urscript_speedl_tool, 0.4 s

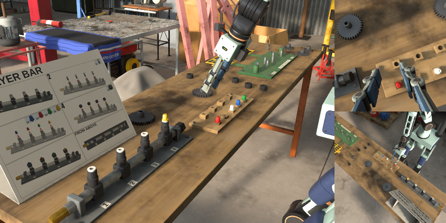R 149 378 1055, -33 91 27, 63 0 78, 40. Base. Camera 528, 0 41 91, 100 -1 0

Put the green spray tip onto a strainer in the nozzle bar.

speedl(in_tool([-0.015, 0.233, 0.010, -0.22, 0.04, 0.44]), a=5)
rq_move(182)
set_base([0.000, 0.000, 0.000])
